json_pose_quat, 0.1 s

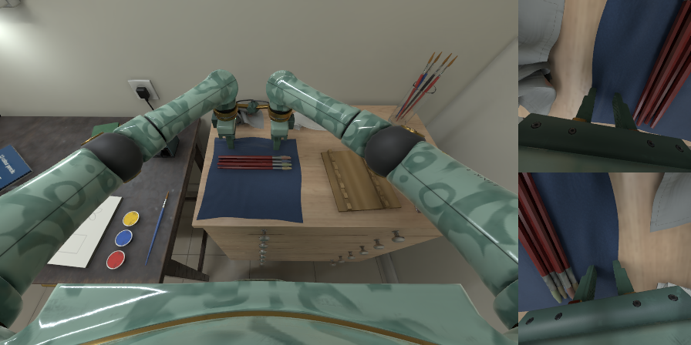R 579 -58 834, 0 0 -100, 100 0 0, 29. L 584 95 833, 1 0 -100, -100 1 -1, 29. Base. Head 0 58. Camera 142 0 1339, 53 0 -85, 0 -100 0
{"right": {"position": [0.579, -0.058, 0.834], "rotation": [0.001, -0.709, -0.705, -0.001], "gripper": 0.029}, "left": {"position": [0.584, 0.095, 0.833], "rotation": [0.004, -0.703, 0.711, -0.003], "gripper": 0.029}, "base": [0.000, 0.000, 0.000], "head": [0.001, 1.013]}

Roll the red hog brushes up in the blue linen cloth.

{"right": {"position": [0.576, -0.058, 0.831], "rotation": [0.002, -0.709, -0.706, 0.000], "gripper": 0.026}, "left": {"position": [0.582, 0.096, 0.830], "rotation": [0.004, -0.706, 0.708, -0.002], "gripper": 0.026}}
